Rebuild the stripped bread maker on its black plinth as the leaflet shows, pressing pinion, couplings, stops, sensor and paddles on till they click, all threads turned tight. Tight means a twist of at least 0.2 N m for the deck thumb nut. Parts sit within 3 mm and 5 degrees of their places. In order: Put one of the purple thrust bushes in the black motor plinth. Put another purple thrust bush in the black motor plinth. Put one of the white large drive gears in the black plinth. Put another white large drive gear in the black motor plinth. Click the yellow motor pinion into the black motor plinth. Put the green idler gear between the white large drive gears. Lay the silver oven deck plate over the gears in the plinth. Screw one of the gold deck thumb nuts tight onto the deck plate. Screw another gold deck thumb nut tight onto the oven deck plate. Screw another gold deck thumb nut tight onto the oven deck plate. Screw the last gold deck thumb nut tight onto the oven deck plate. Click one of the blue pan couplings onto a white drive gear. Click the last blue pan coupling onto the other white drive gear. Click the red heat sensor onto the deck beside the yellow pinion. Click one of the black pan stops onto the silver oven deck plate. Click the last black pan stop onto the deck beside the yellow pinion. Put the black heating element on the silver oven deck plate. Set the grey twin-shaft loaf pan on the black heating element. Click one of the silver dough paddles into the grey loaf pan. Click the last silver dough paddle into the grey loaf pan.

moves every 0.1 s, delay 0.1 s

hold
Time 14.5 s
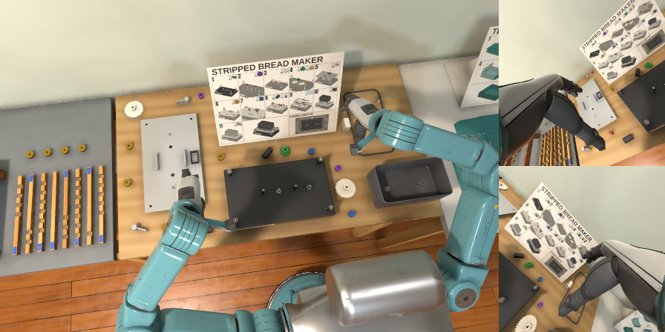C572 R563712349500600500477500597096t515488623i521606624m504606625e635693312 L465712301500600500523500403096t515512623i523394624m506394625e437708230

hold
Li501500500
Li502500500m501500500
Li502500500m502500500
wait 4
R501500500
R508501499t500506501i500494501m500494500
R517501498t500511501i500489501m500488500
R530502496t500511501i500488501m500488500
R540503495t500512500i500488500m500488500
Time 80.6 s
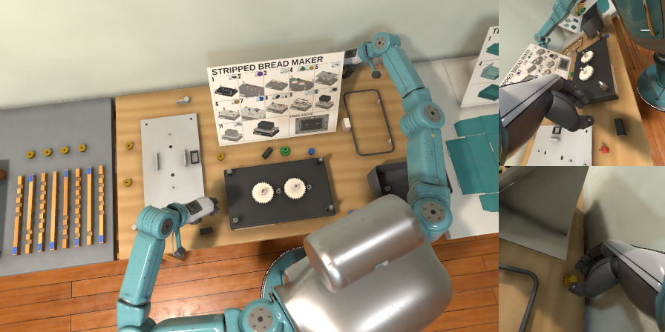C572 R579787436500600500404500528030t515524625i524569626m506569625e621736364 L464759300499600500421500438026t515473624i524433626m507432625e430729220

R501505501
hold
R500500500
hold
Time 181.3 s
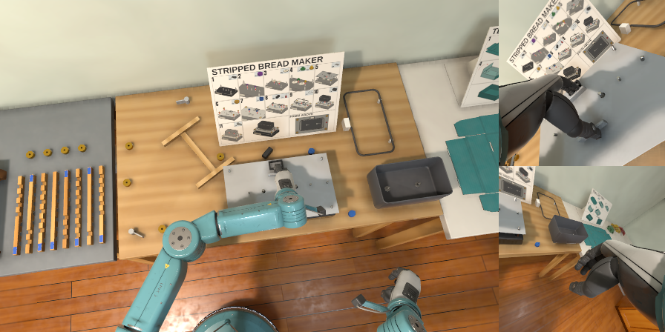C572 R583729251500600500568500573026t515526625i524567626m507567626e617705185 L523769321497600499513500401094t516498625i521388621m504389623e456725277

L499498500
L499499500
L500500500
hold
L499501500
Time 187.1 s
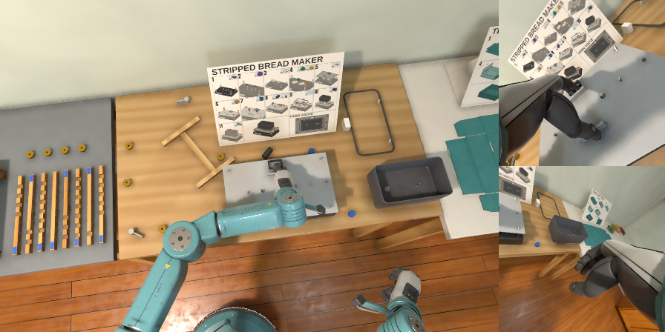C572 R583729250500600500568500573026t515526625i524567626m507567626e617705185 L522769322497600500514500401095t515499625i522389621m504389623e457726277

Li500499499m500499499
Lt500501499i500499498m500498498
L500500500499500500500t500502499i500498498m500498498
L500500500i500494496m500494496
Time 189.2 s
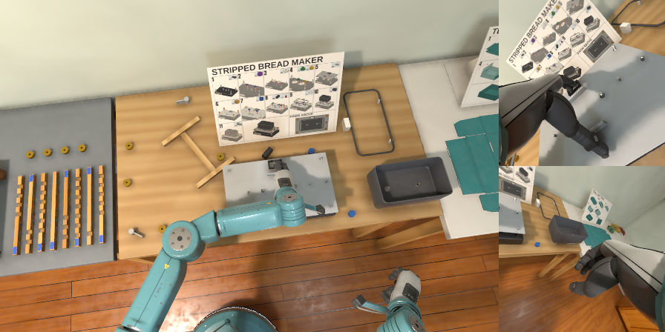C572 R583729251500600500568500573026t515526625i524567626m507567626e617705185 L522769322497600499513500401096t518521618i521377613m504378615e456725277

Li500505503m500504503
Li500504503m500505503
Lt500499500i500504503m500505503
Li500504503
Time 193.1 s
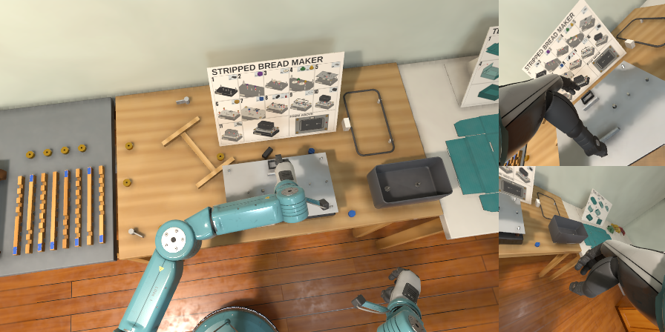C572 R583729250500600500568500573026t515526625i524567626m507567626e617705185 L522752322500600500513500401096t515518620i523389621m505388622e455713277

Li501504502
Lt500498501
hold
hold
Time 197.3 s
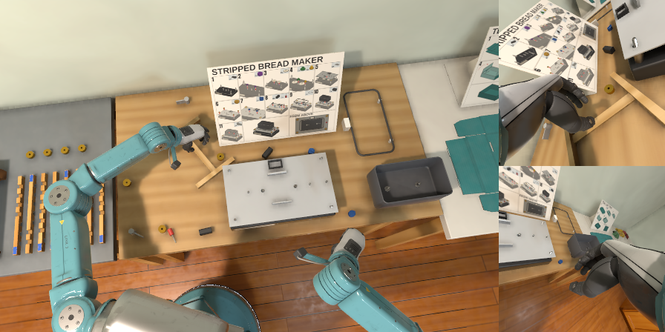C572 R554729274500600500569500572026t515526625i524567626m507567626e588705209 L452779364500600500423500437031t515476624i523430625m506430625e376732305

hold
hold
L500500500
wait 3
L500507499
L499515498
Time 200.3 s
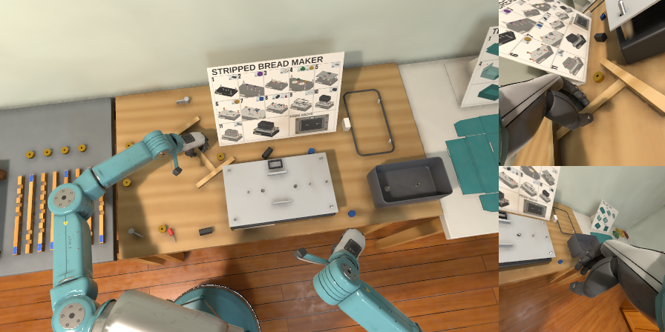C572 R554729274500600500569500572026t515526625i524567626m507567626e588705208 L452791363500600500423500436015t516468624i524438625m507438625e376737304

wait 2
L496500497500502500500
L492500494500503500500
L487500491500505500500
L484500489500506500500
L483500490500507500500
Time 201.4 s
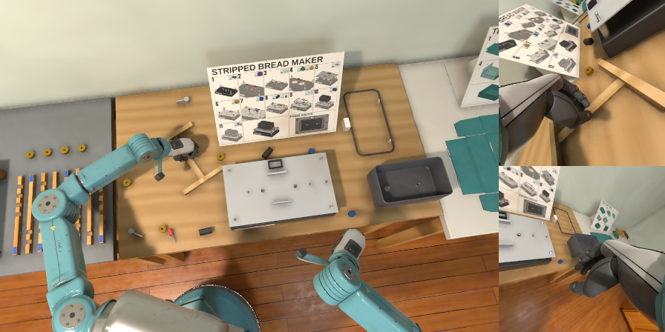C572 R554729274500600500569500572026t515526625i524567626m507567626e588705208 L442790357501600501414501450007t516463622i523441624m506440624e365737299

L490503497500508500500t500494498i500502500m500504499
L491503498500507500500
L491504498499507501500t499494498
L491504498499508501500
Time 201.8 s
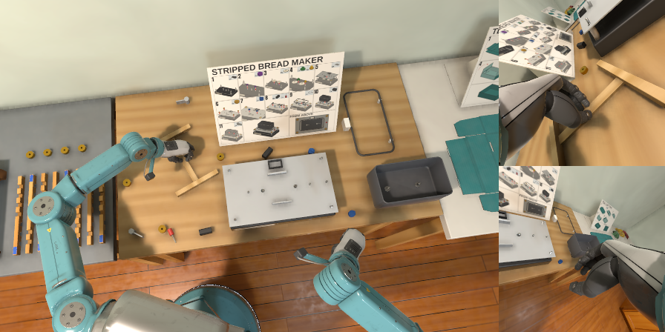C572 R554729274500600500569500572026t515526625i524567626m507567626e588705208 L438790356501600501409501459007t517462623i523441624m506440625e363738298

L491504498500508501500
L491504498500508501500
L490504498499508501500
L490504498499508501500
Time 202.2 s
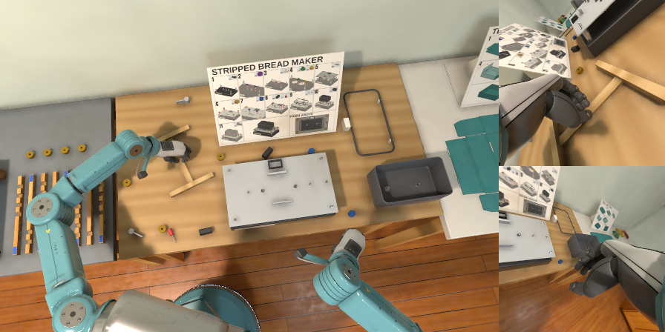C572 R554729274500600500569500572026t515526625i524567626m507567626e588705208 L435790355501600501405501470007t517463623i523440625m506441625e363738298

L491504498500508501500
L491504499500508501500
L491504499499508501500
L492504499499507501500
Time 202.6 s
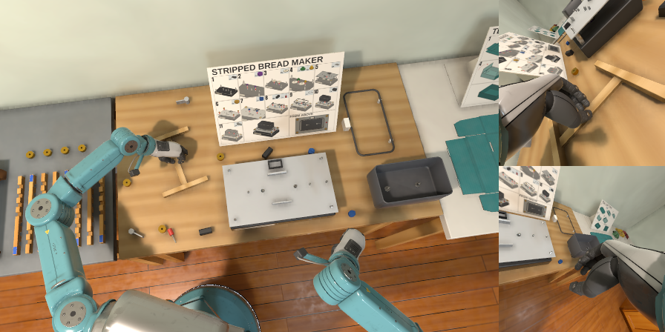C572 R555729274500600500569500572026t515526625i524567626m507567626e588705208 L432790354501600501402501481007t518463623i523440625m506441625e362739297

L494504498500505501500
L496504499
hold
hold
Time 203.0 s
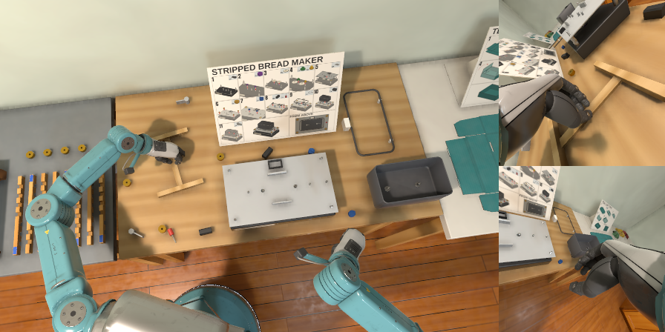C572 R555729274500600500569500572026t515526625i524567626m507567626e588705208 L430790354501600501401501486007t518463623i523440625m506441625e362739297

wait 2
L499502500t498495498i500502499m500502498
L499500500t498503500i500497500m500497500
L499494500t498512502i500491501m500490501
L499487500t498515502i500489501m500489501e499491502
L500483500
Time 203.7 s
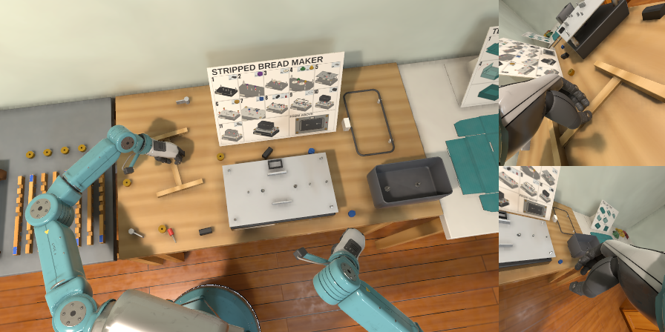C572 R554729274500600500569500572026t515526625i524567626m507567626e588705208 L430789354500600500401500486019t516469624i523435625m506435625e362737297

L501484500m500496500
L501490500
hold
hold
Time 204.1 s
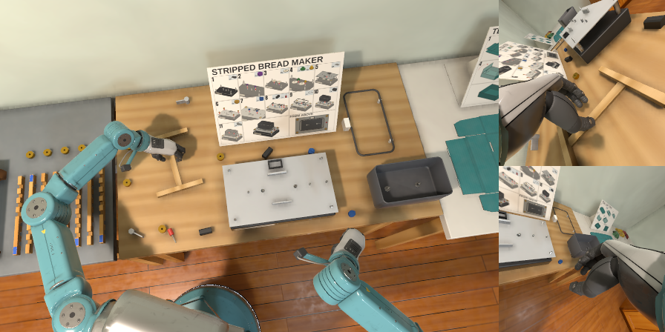C572 R554729274500600500569500572026t515526625i524567626m507567626e588705208 L430783354500600500401500486034t515477625i523429625m506429625e361735298

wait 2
L495499502500498500500t500502500i500498500m500498500
L488499504500495500500
L479497507500490500500
L473496510500487500500
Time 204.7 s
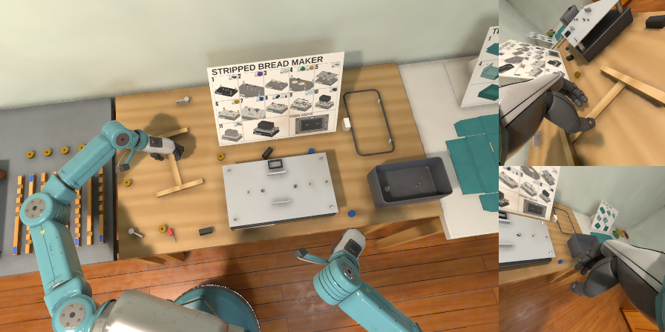C572 R554729274500600500569500572026t515526625i524567626m507567626e588705208 L426783355500600500402500481037t515479625i523427625m506427625e359735296

L468495512500484500500
L465495513500483500500
L464495513500483500500
L464495512500483500500e484492488
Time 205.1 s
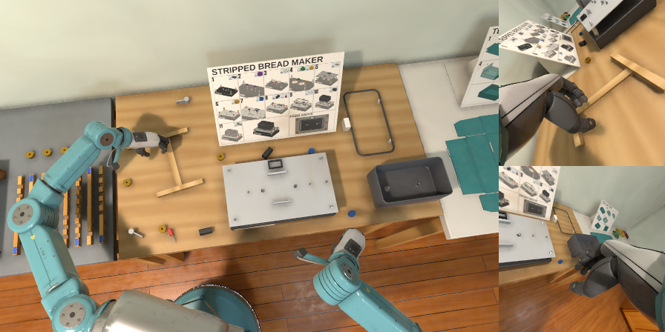C572 R554729274500600500569500572026t515526625i524567626m507567626e588705208 L413781360500600500409500459037t515479625i523427625m506427625e352733292

L464495512500482500500
L465494513500482500500
L467495513500484500500
L470496511500486500500
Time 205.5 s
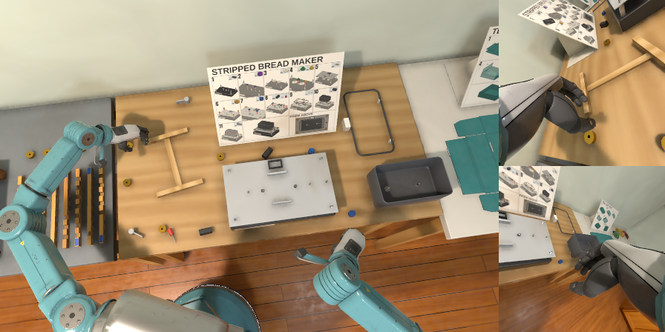C572 R554729274500600500569500572026t515526625i524567626m507567626e588705208 L398778366500600500422500437037t515479625i523427625m506427625e347731288

L479502507500490500500
L488507504500494500500
L496507502
hold
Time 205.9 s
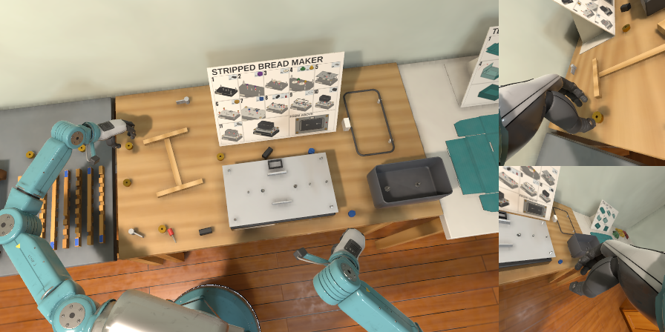C572 R554729274500600500569500572026t515526625i524567626m507567626e588705208 L390779368501600500431500428037t515479625i523427625m506427625e345731286

hold
hold
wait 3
L500507499
L500516499
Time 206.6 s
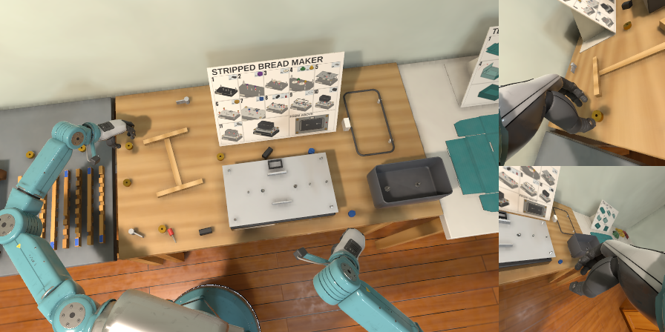C572 R554729274500600500569500572026t515526625i524567626m507567626e588705208 L390780368500600500431500428037t515479625i523427625m506427625e346731286

L500522499500500501500
L501523500
L500519500
L500512500
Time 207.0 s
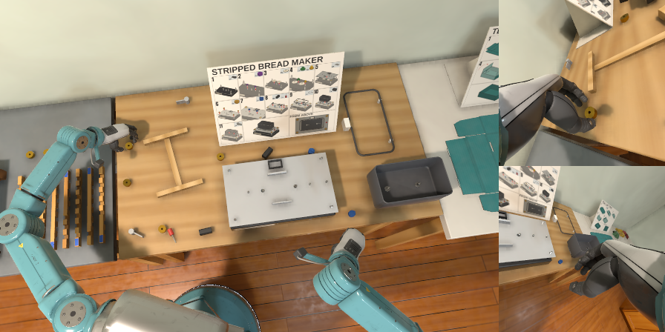C572 R554729274500600500569500572026t515526625i524567626m507567626e588705208 L390789368500600500431500428037t515479625i523427625m506427625e346734286

L500505500
hold
hold
hold
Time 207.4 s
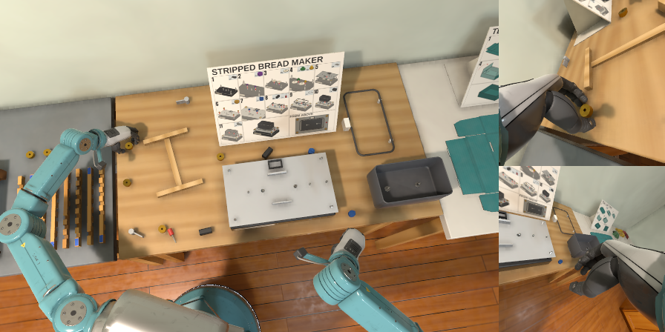C572 R554729274500600500569500572026t515526625i524567626m507567626e588705208 L390791368500600500431500428037t515479625i523427625m506427625e346735286

Lt500494500i500505500m500505500
hold
Lt500494500i500505500m500505500
Lt500495500i500505500m500505500
Lt500495500i500505500m500505500
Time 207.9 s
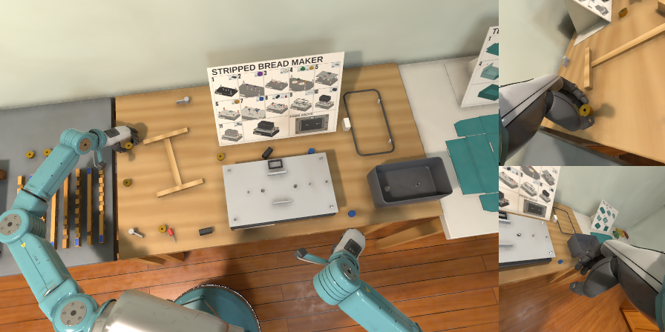C572 R554729274500600500569500572026t515526625i524567626m507567626e588705208 L390791368500600500431500428025t515472625i523433626m506433625e346735286

Lt500495500i500505500m500505500
Lt500500499i500506500m500505500
Lt500497499i500502499m500501499
Lt501492498i500502499m500502499
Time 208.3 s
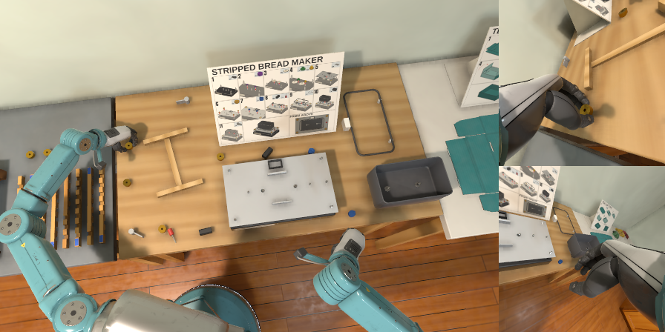C572 R554729274500600500569500572026t515526625i524567626m507567626e588705208 L390791368500600500431500428020t515472625i524438626m506437626e346735286

Lt501486497i499503499m500503498
L501496500i499505499m500505498
L501489500t501488497i499506498m500506498
L508481498i499507498m500507498
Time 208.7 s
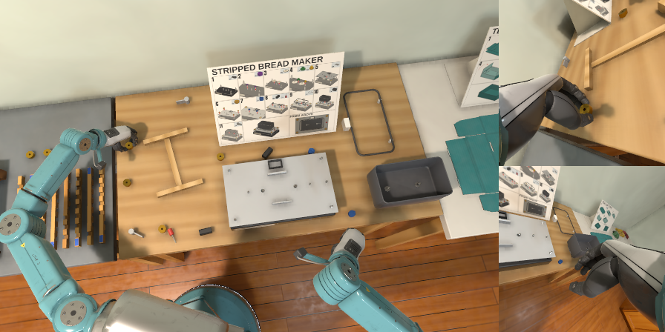C572 R554729274500600500569500572026t515526625i524567626m507567626e588705208 L391789368500600500431500428018t515469624i524437626m506435625e346734286

L520476494500499500500e499488501
L533477490
L542482487500498500500
L547486485
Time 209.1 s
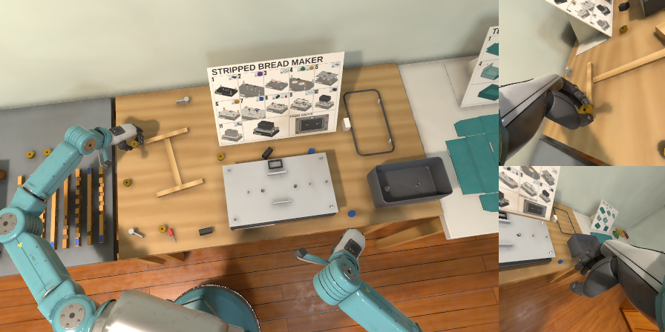C572 R554729274500600500569500572026t515526625i524567626m507567626e588705208 L403780364499600500432500427018t515469624i524437625m507436626e347730288

L549487485500499500500
L549487485500498499500
L549487484e516493514
L549487485500499500500e520493516
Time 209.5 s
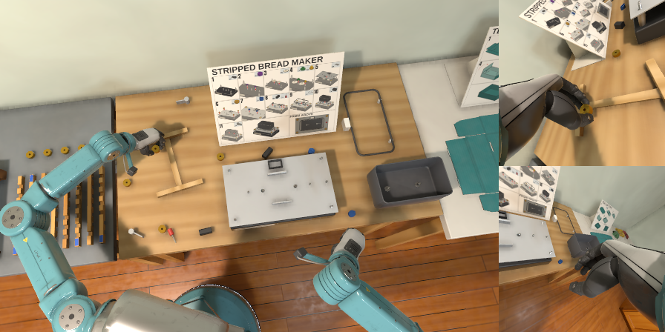C572 R554729274500600500569500572026t515526625i524567626m507567626e588705209 L423775358500600500434500425018t515469624i524437625m507436626e352729293

L549487485500499500500
L549487485500498499500
L548488485500498500500
L548487485500498500500
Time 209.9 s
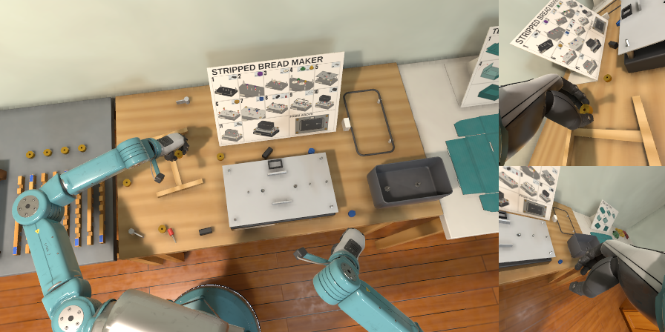C572 R554729274500600500569500572026t515526625i524567626m507567626e588705209 L444770351500600500436500423018t515469624i524437625m507436626e363727300

L549487485e534492516
L549487485500499500500e537491515
L548487485500498500500e539491513
L547488485e539492510
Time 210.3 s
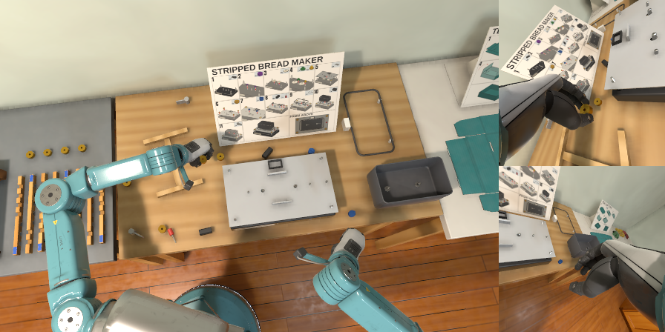C572 R554729274500600500569500572026t515526625i524567626m507567626e588705209 L464764345500600500438500422018t515469624i524437625m507436626e379724306

L545488486
L536493489500499500500
L523500493
L511503496
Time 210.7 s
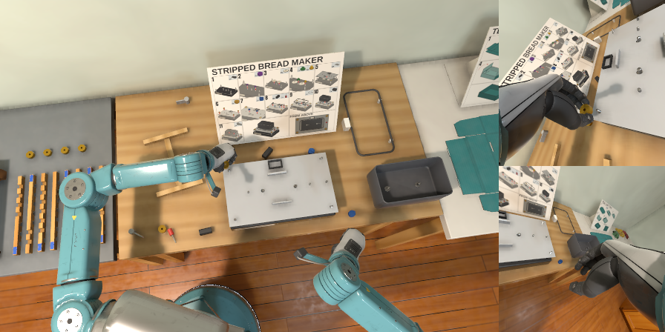C572 R555729274500600500569500572026t515526625i524567626m507567626e588704208 L480761340500600500439500421018t515469624i524437625m507436626e393722308

L504502498
hold
hold
hold
hold
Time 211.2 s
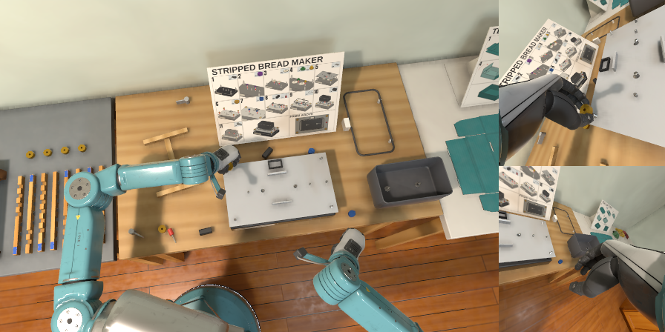C572 R554729274500600500569500572026t515526625i524567626m507567626e588705208 L481762339500600500439500421018t515469624i524437625m507436626e394722308

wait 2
L499501500
L499502499
L499504499
L499505499
L499505500
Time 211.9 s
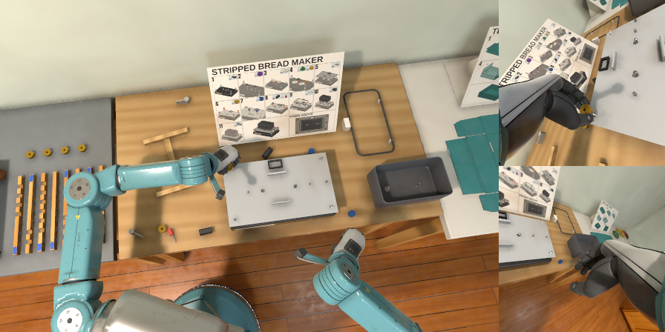C572 R554729274500600500569500572026t515526625i524567626m507567626e588705208 L480763339500600500439500421018t515469624i524437625m507436626e393723308

L500505500
L500505500
L500505500
L500505500
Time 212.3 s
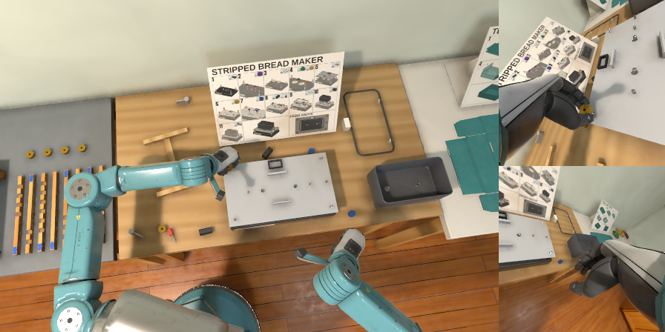C572 R554729274500600500569500572026t515526625i524567626m507567626e588705208 L480765339500600500439500421018t515469624i524437625m507436626e393724308

L500506500
L500505500
L500505500
L500504500
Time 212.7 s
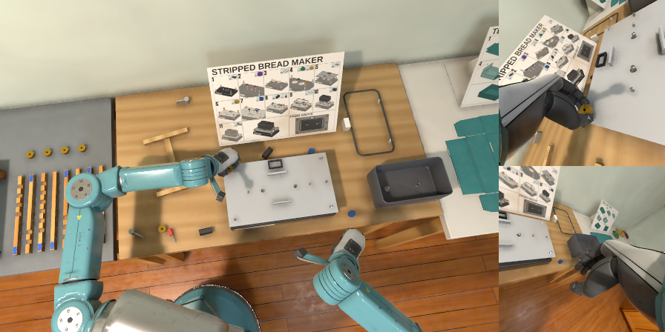C572 R554729274500600500569500572026t515526625i524567626m507567626e588705208 L480767339500600500439500421018t515469624i524437625m507436626e393726308

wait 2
Lt500494498i500503499m500503498
Lt500501500i500501500m500501500
Li500499500m500499500
L499501500t500501500i500498500m500498500
Lt500501500i500497500m500497500
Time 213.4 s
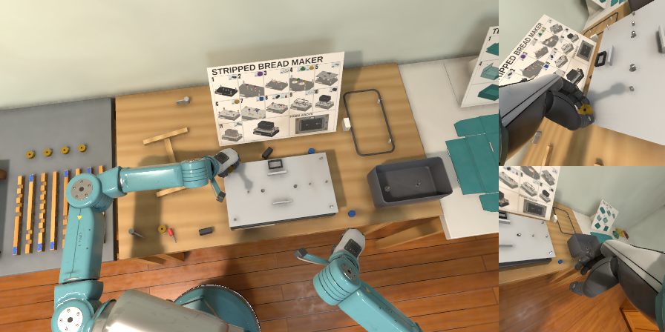C572 R554729274500600500569500572026t515526625i524567626m507567626e588705208 L480768339500600500439500421021t516472625i524436626m507435625e393726308

Lt500503500i500497500m500497500
Lt500507500i499493500m500494500
Lt500506500
Lt500503500i500496500
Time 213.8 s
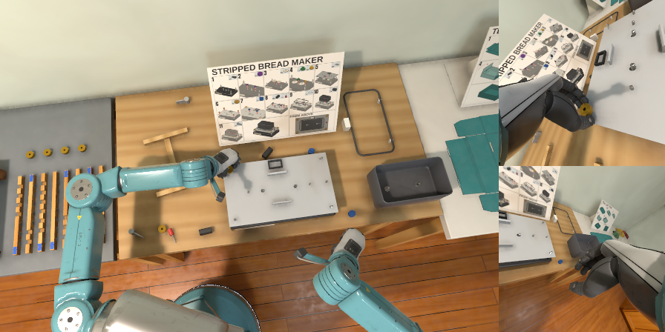C572 R554729274500600500569500572026t515526625i524567626m507567626e588705208 L480768339500600500439500421033t516477625i523429626m507429625e393726308

hold
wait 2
L516498503
L527497505
L512498505
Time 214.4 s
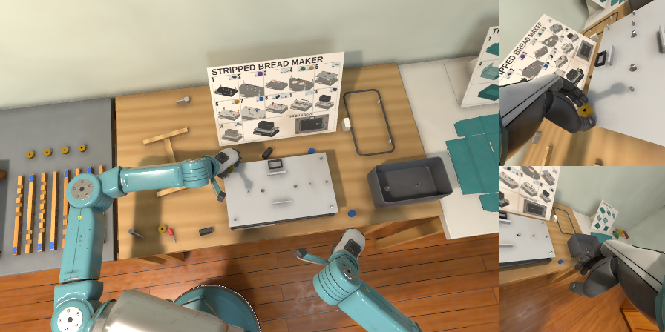C572 R554729274500600500569500572026t515526625i524567626m507567626e588704208 L484768339500600500439500421036t515479625i524428626m507428625e399726308

L489499507e489497500
L481500515t499498499e484497500
L482500521t495498499
L475500505t491494499
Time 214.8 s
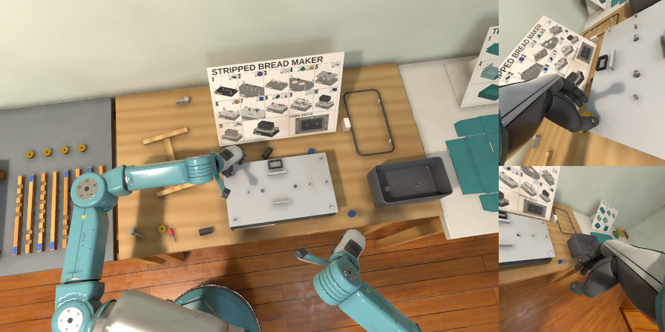C572 R554729274500600500569500572026t515526625i524567626m507567626e588705208 L482767342500600499439500421042t522486625i524428626m507428625e395725308

L470500482t493488499
L489500474t498496500
L515499480t501500500
L526501477i500502500
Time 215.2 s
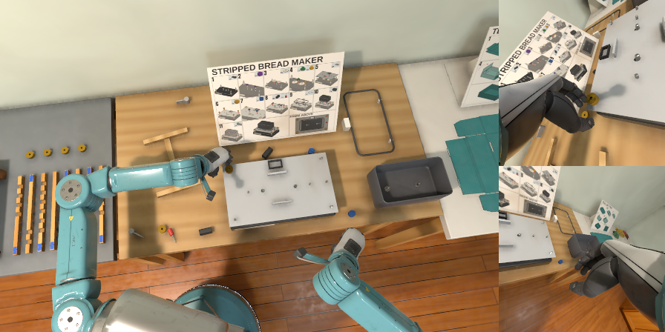C572 R554729274500600500569500572026t515526625i524567626m507567626e588705209 L474767338500600501440501420035t513476624i523425626m507428625e389726308

L524501473i501506499
L523500497i500505499m500505499e521497501
L522500526500501500500i500501500m500509498e525497501
L506500529e509499500
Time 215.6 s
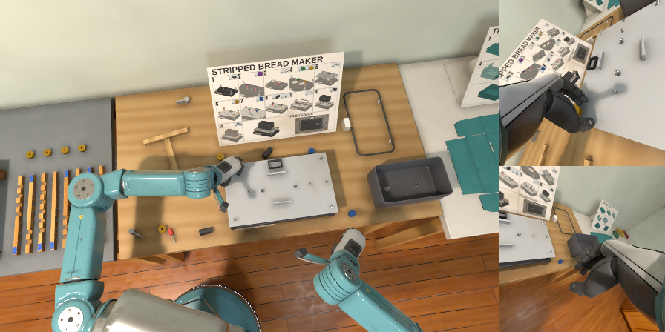C572 R554729274500600500569500572026t515526625i524567626m507567626e588705208 L485767335500600500439500421034t515477624i524429625m507428625e398725308

L487501516m500501500e489501500
L482499516m500499500
L483500521
L475501505t492494499
